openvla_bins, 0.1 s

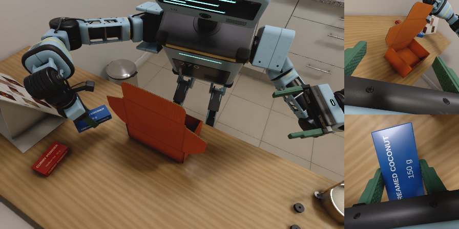R -286 12 716, 24 45 86, 57 65 -50, 56. L 301 -1 541, -98 18 7, -14 -90 40, 110. Base. Camera 1474, 4 -62 -78

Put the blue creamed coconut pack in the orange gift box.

130 122 132 129 137 139 106 128 128 128 128 128 128 255 128 128 128
